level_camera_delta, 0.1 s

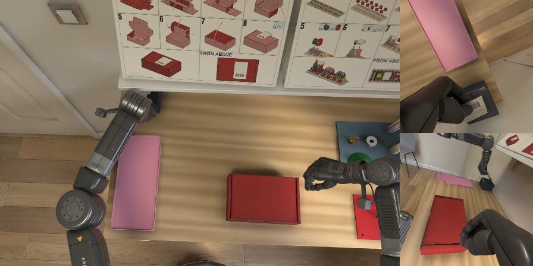R 330 990 175, -14 96 -24, -88 -1 48, 0, tips 15 44 124, 21 54 126, 4 50 125, -13 51 122, -28 53 109. L -218 1011 472, -18 53 83, -11 -85 52, 0, tips 15 -43 124, 20 -53 126, 3 -53 125, -12 -48 121, -27 -50 109. Base. Camera 1163, -1 94 33, 100 1 0

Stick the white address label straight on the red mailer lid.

R500500500500500500501t500504499i499497499m500499499r500500500l500500500 L499494499504500501500t502486494i500510496m501506497r500500500l500500500 B500500500
